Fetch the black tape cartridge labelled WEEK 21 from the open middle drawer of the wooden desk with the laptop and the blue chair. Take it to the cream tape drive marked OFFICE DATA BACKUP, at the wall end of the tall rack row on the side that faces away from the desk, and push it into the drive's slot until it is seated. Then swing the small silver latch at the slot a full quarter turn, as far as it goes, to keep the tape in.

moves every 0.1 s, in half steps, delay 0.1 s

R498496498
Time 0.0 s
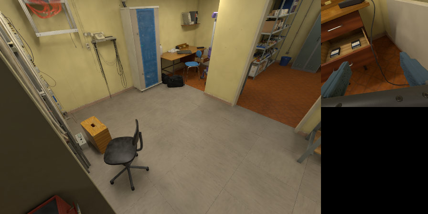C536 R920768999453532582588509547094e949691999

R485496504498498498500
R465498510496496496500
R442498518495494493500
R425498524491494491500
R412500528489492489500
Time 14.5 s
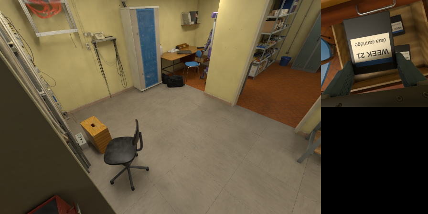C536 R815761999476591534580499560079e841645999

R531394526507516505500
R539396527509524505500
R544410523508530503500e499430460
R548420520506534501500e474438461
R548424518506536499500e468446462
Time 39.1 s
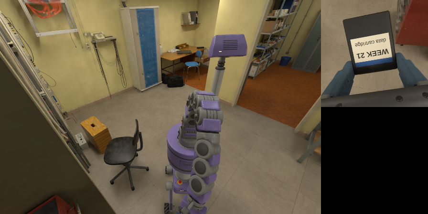C536 R517684279466579448416500555079e547593353

B576502499
B576502500
B577502500
B577502499
B577502499
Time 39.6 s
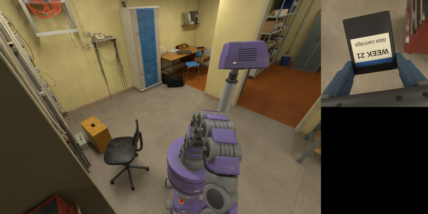C536 R515684234466579448417500555079e545593304

B576502499
B575502500
B574502500
B573502499
B572502499
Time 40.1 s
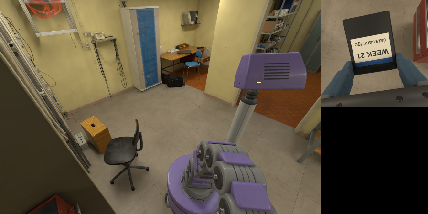C536 R513684194466579449417500555079e543593264

B571502499
B569502500
B566502500
B564502500
B562502499
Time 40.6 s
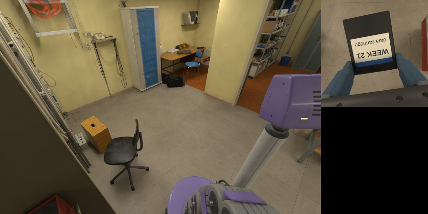C536 R511684160466579449417500556079e542593234

B559502499
B556502499
B554501500
B551501500
B547501500
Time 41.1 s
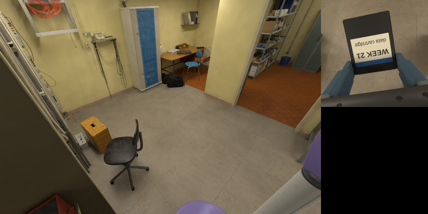C536 R510684129466579449417500556079e541593203

B543501499
B540501500
B536501500
B533501500
B529501499
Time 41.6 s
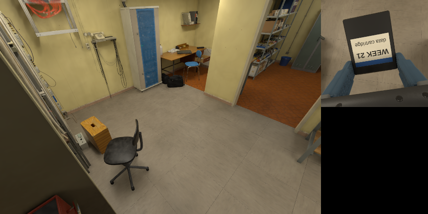C536 R508684106466579449417500556079e540593180

B525501500
B520501500
B516501500
B512500500
B508500500
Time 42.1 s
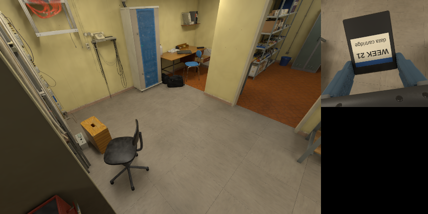C536 R508684093466579449417500556079e539593167

hold
hold
hold
hold
hold
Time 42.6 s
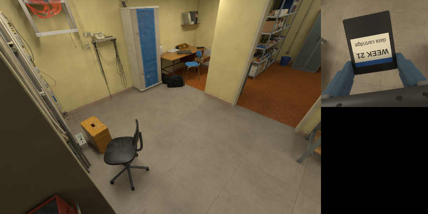C536 R508684091466579449417500556079e539593165

B502500499
B505500497
B510500494
B514500491
B519500488
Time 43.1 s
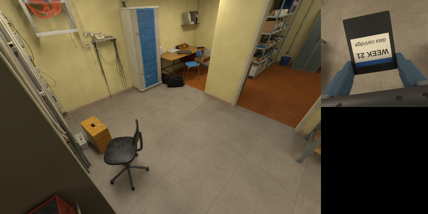C536 R506684089465579449418500557079e538593163

B524501485
B529501483
B533500480
B537500477
B541500474
